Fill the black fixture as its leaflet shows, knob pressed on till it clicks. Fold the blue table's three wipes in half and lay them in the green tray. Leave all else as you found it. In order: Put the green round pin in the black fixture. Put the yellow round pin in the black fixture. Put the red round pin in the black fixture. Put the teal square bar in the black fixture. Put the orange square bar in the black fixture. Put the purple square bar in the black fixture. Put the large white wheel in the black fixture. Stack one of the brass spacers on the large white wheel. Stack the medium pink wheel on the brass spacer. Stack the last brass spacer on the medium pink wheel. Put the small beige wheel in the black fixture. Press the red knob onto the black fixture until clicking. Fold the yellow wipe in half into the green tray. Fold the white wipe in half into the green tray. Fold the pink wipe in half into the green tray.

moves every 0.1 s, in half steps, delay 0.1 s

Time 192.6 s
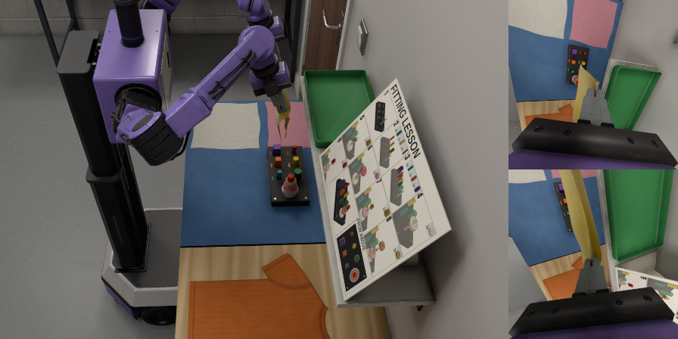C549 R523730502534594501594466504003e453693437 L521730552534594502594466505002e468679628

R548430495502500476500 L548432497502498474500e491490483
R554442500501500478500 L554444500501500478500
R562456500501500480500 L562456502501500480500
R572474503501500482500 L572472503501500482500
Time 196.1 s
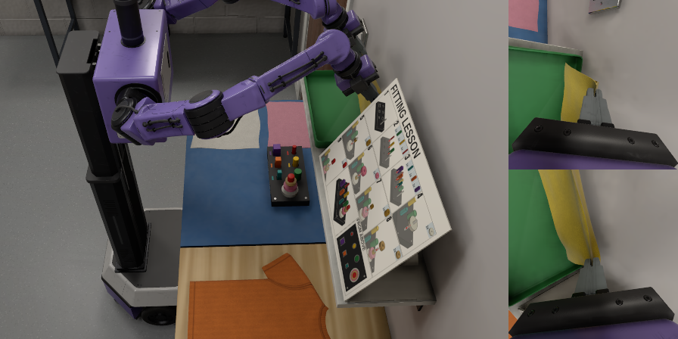C549 R585722503564577503577436504003e480695458 L582723553564577504577436504002e484698604

R494524500500500504500 L498524500500500506500
R484524499500500506500 L484522499
R476522498500500506500 L476522498500500506500
R472520498500500506500 L472520498500500506500
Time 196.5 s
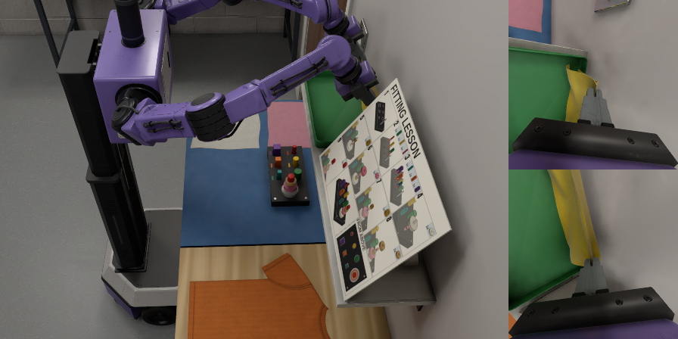C549 R584727503562579503579438504003e480696458 L582727553561579504579439504002e485699604

R472522498500500506500 L472522498499500508500
R474524498499500508500 L474522500499500508500
R474524498499500508500 L474524498499500508500
R474522498499502508500 L474524500500500506500e503500522
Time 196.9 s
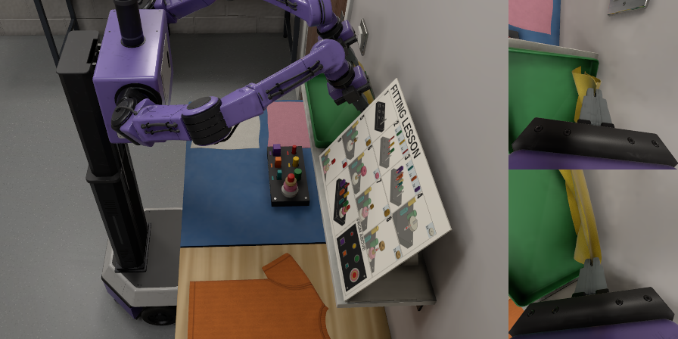C549 R579731503558581503581442504003e478696455 L577731553558582503582442504002e484697608

R474520498500500506500 L472522500500500506500
R474520498500500506500 L472520498500500506500
R474522498500500506500 L474520498499500508500
R472522498499500508500 L474522498499500508500
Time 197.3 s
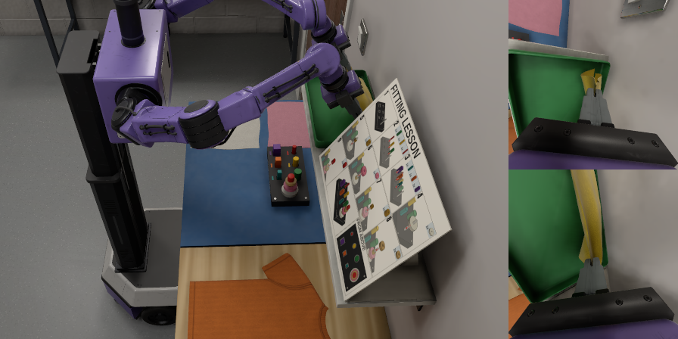C549 R574735503555583502583445504003e477697452 L572735553554584503584445505002e485697611

R474522498499500508500 L474522498499500508500
R474522498499500508500 L474522500499500508500
R474522498499500510500 L474524500499500510500
R474522498499500510500 L474524498499500510500
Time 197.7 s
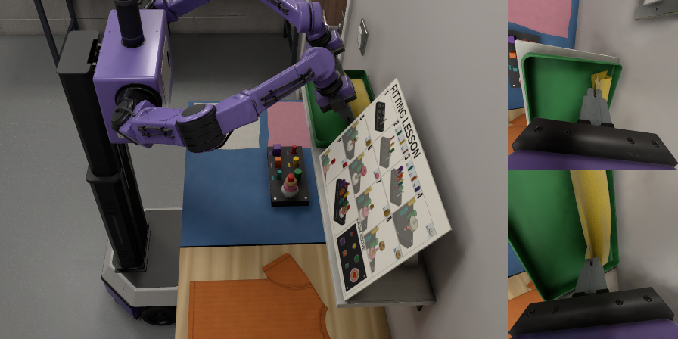C549 R570739503552586502586448504003e475697450 L568739552551586503586449505002e484696614

R474524498499500510500 L474524498499500510500
R476524498497500510500 L476522498499500510500
R476524498499500510500 L474524498499500510500
R474522498499500510500 L474524498499500510500
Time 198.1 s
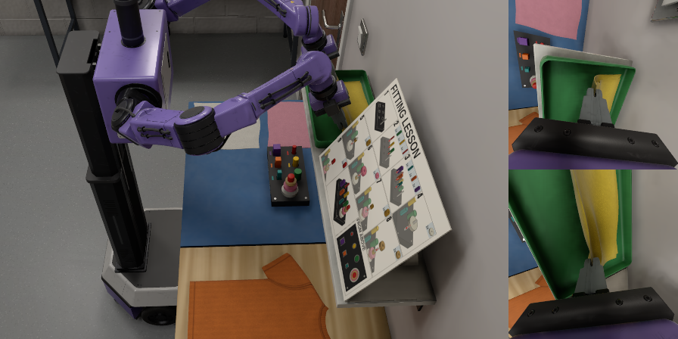C549 R565744502545589502589454505003e475698449 L563744552545589502589455505002e484696615

R474522498499500510500 L474524500499500510500
R476520498499500510500 L476520498499500510500
R478518499499500508500 L478518499499500508500e503508508
R482516499 L482514499500500506500
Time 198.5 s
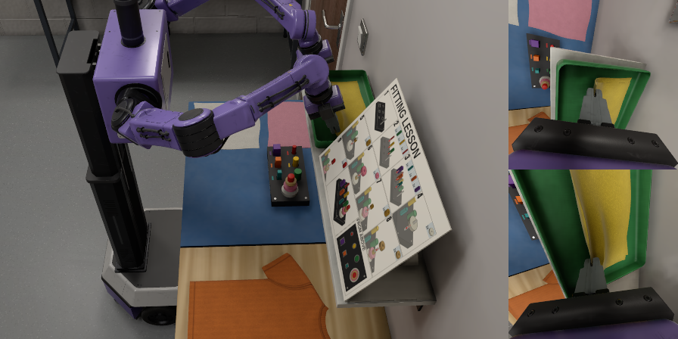C549 R560748502540592502591460505003e474699448 L558748552540592502592460505002e484696617

R488510499500500504500 L486510501500500504500
R492506499 L492506499
R496502500
L498502500
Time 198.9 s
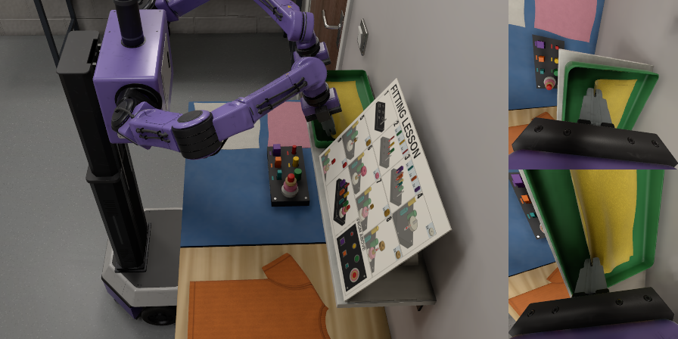C549 R558750502538593502592462505003e473699447 L556750552538593502593462505002e485697618

hold
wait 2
R500500500500500500513 L500500500500500500513
hold
hold
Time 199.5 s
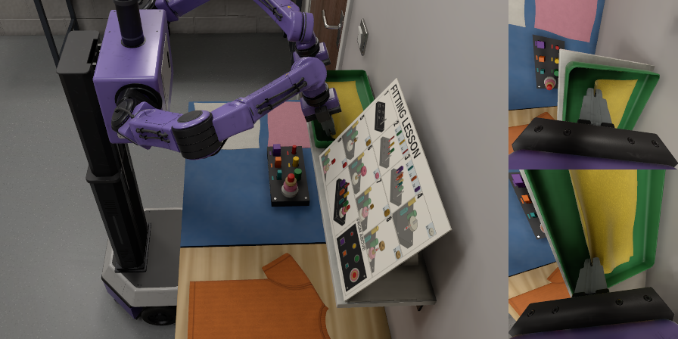C549 R558750502538593502592462505003e473699447 L556750552537593502593462505002e485697618

hold
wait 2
R496494500 L498494500
R494488500 L494488500
R488476499 L488474499
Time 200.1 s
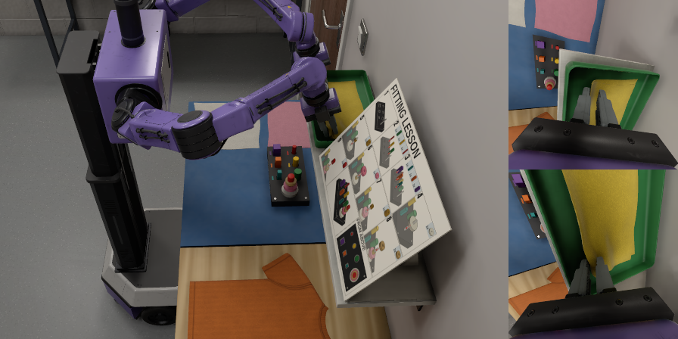C549 R558750502538593502592462505016e473699447 L556750552537593502593463505015e485697618

R482466501 L482464501
R470458504500502502500 L470458504500500502500
R457456507500502504500 L457456507
R445460512500500506500 L445458512500500504500e478472527
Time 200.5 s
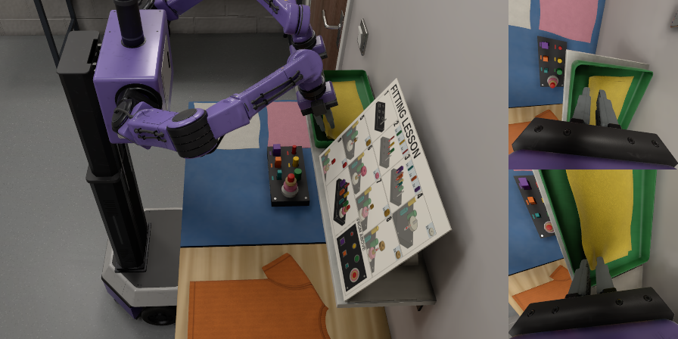C549 R554743502537593502593463504016e471697446 L552743552537593502593463505015e482694619

R437464516500500506500 L439462516500500506500e476472533
R433476520499500508500 L435474520499500508500e478476537
R432486522499500510500 L432486522499500510500e476478536
R434498526499500512500 L432498526501500512500e477484539
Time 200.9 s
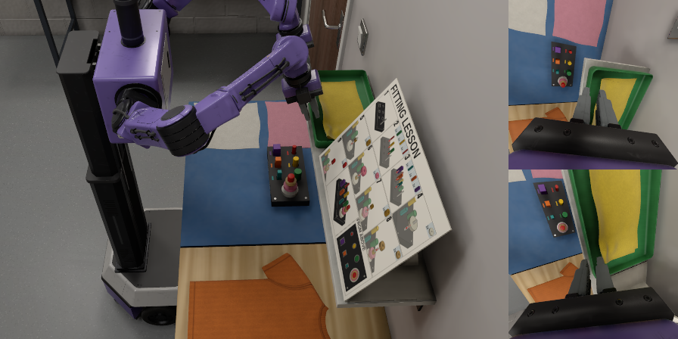C549 R543737505534594502594466504016e467694444 L540737555534594501594466505015e478688625

R436504526499500512500 L434506528501500514500
R442506524499500512500 L442508524499500512500
R453506521499500510500 L453508521499500510500
R467504514499500508500 L467504514499500508500
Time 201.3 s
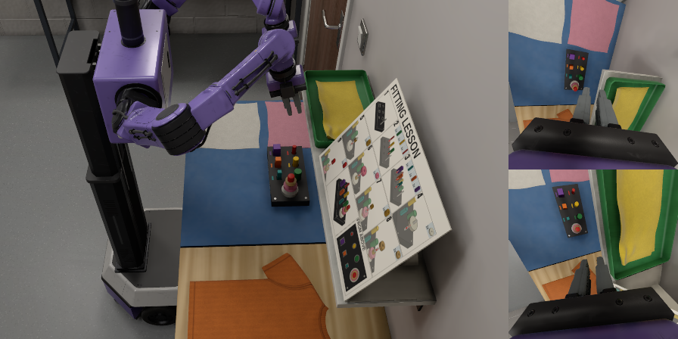C549 R531738510527596501596473505016e464693444 L529738560527596501596473505015e474686632

R479504509 L479504509
R490502503 L490502505500500504500
hold
R500500500
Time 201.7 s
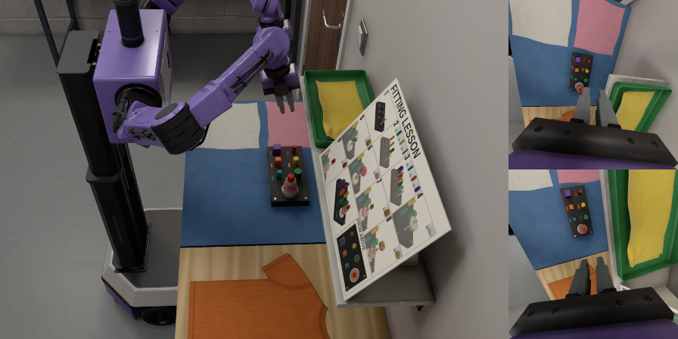C549 R528738512525597501597475505016e464692444 L525738561524597501597476505015e472685635

hold
hold
R498504504500500502540 L498504504500500500540
R493510510500500502540 L493510508500500502540
R487522519500500502530 L489522519500500502539
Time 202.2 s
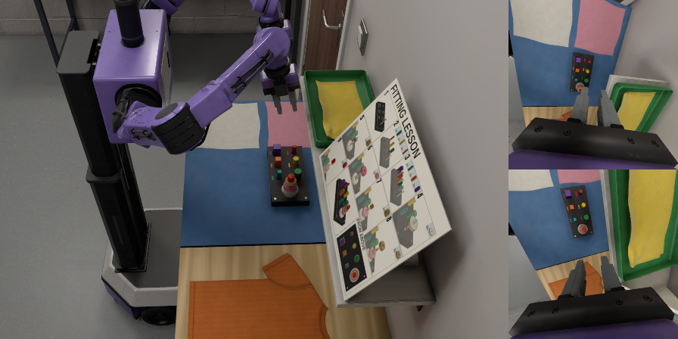C549 R527738512524597501597476505030e464692444 L525738562524597501597476505020e472685635

R482534531500500504500 L482532529500500504500
R473546542500500506500 L475546542500500506500e495520546
R469554550500500506500 L469554550500500506500e495526554
R464562556499500508500 L466562556499500508500
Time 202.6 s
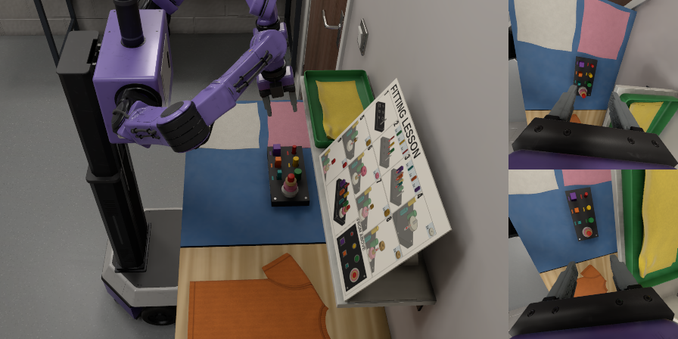C549 R524745518521598501598479504060e467692446 L521745567521598501598479505059e471687640

R464564558499500508500 L464564558499500508500
R464564558499498508500 L462564558501500508500
R464564556499498508500 L462564558501500508500
R462564556499500508500 L462564556499500508500e482536555
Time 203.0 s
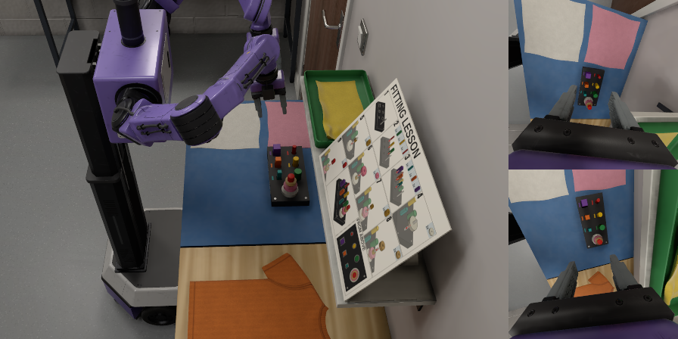C549 R517757528517599500598483505060e473693452 L515757578517599501598483505059e469692651

R462566558499500508500 L464566558499500508500e480542555
R464566558502500506500e537510548 L464566558499498508500e479542553
R464566558501500508500 L464566558501500508500e475540550
R462564558501500508500 L462564556499500508500e473542548
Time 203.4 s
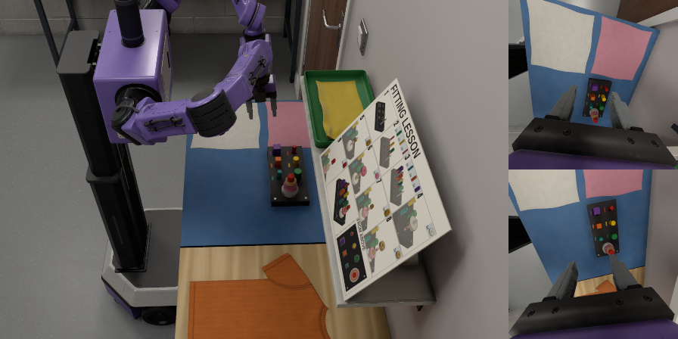C549 R511769539512599500599488505060e481695460 L508769589512599500599488505059e466699662

R462564556499500508500 L462564556499500508500e469544548
R462564556500500506500 L462564556499500508500e467544546
R464564556500500506500 L464566558501500508500e467548542
R465568552502500506500 L464568554502500506500
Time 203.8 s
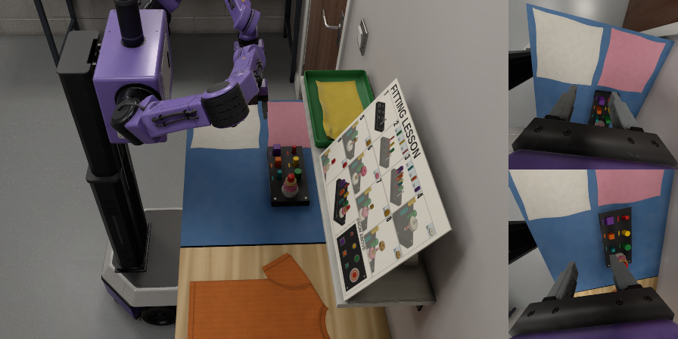C549 R504782550507600499600493505060e488698470 L502781599507600500600493505059e460707671

R465570548 L465572548500500504500
R463574544502500504500 L465574544500500504500
R461574542 L465574542500502504500
R461576540500502502500 L465576542
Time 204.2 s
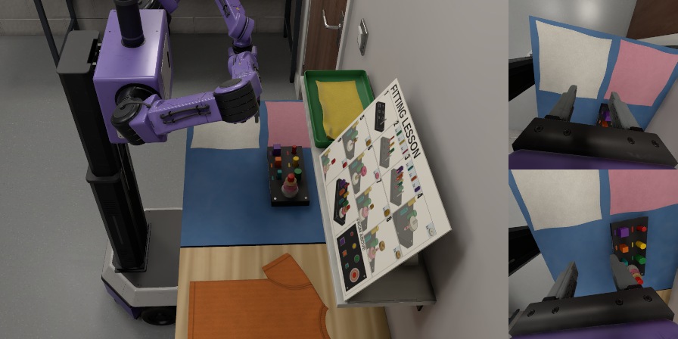C549 R498795559504600500600496505060e494704481 L495795608504600500600496505059e453716678

R463576540500502502500 L465576540502502502500
R463576540 L465576540502502502500
R463574540502500502500 L465576542
R463576540502500502500 L465576542500500504500
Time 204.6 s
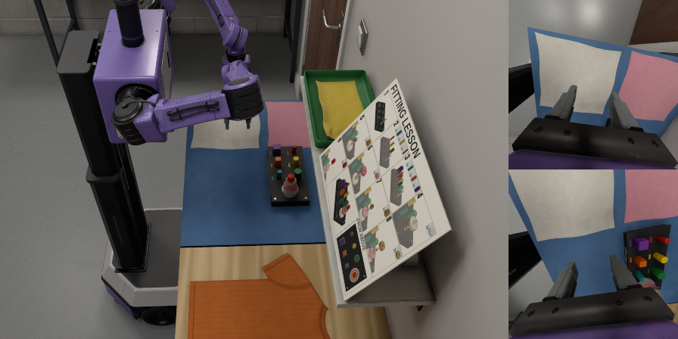C549 R492807566503600499600498504060e497713492 L490807615503600500600497504059e447724682

R463576540 L463576542
R463576542500502502500 L465576542500502502500
R465576540500502502500 L467576540500502502500
R470578532e498538536 L472578532e484526503
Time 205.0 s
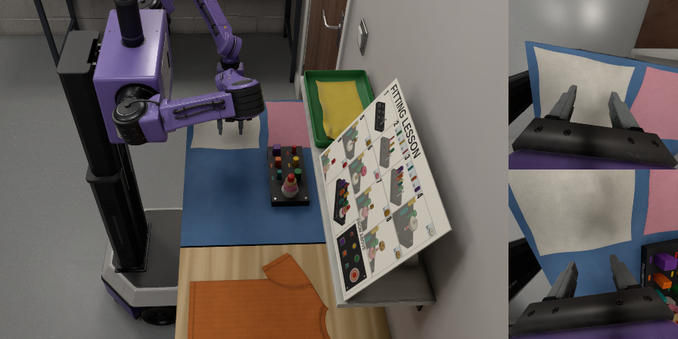C549 R485822573501600499600499503060e499723503 L484821623501600500600499503059e439731685

R476578525502500502500e493554540 L476578525e502520498
R485570515e492554528 L485572515e516514495
R489560509e495548518 L489560509e525510492
R496542504e495530514 L494542504e524504494
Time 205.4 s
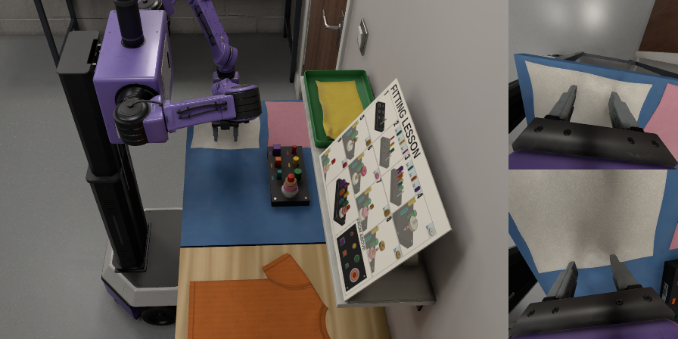C549 R480837579500600499600500503060e498733512 L479837629500600500600500503059e439735686

R496528502 L496526502e518504493
R498514502 L498512502e506502498
L500504500500500500500e500504500
hold
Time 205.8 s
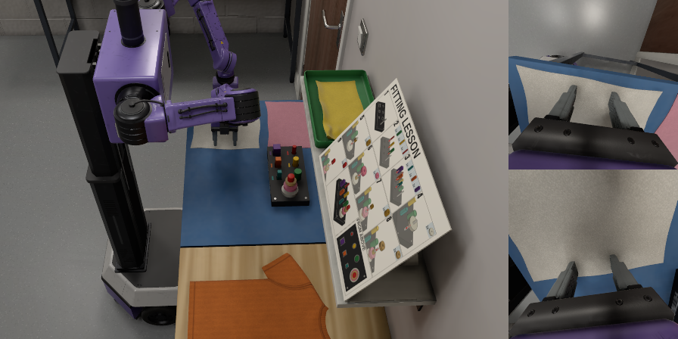C549 R479842579500600500600500503060e497737514 L478842629500600500600500503059e442735685

hold
L500500500
hold
R500502500 L500502500
R500504500 L500504500
L500504500
